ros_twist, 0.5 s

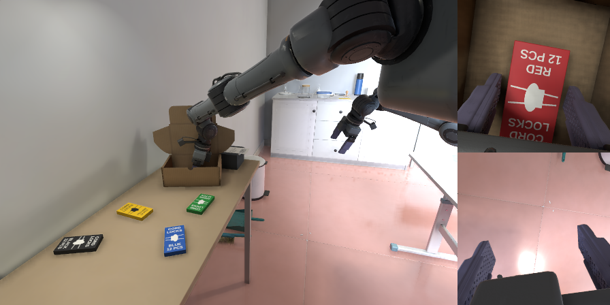R 577 -173 103, 40 14 -90, 91 -19 37, 94. L 603 493 20, 7 30 -95, 97 -23 0, 69. Base. Camera -367 557 478, 91 -20 -35, -23 -97 -2

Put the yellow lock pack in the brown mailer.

right_twist: {linear: {x: 0.000, y: 0.000, z: 0.000}, angular: {x: 0.00, y: 0.00, z: 0.00}}
right_gripper: {position: 0.094}
left_twist: {linear: {x: -0.001, y: 0.022, z: 0.105}, angular: {x: -0.05, y: -0.19, z: -0.08}}
left_gripper: {position: 0.069}
cmd_vel: {linear: {x: 0.000, y: 0.000}, angular: {z: 0.000}}
